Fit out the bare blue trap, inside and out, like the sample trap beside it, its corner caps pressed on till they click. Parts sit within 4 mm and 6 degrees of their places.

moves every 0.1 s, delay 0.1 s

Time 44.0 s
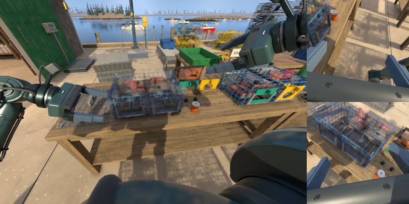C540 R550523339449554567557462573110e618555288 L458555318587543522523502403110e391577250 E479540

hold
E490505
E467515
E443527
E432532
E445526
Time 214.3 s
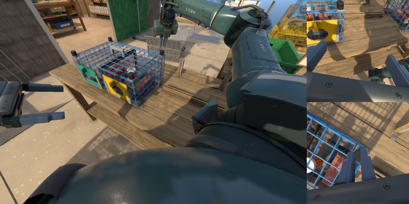C548 R512553415493593536598500521012e567517342 L433551304577543547551502414110e389574219 E462548

R498463473500500500540
R499472469500500500539
R499481470
R499489477
R499494483
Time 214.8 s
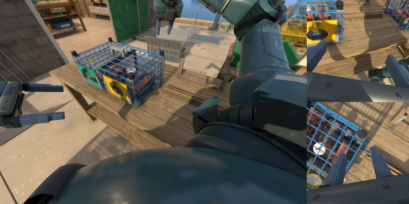C548 R511535401492593537598500520048e572512339 L433551304577543547551502414110e389574219 E462548

R500498491
hold
R500500500
hold
hold
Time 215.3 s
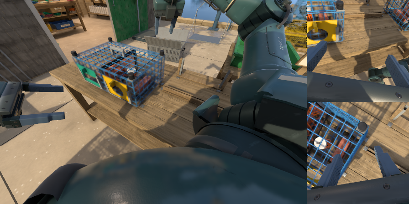C548 R511533396492593536598500520060e573512338 L433551304577543547551502414110e389574219 E462548

hold
hold
hold
hold
hold
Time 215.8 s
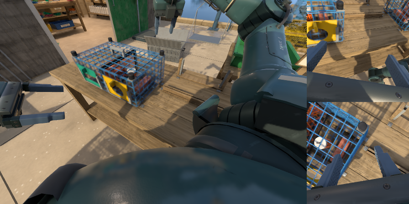C548 R511533396492593536598500520060e573512338 L433551304577543547551502414110e389574219 E462548

done
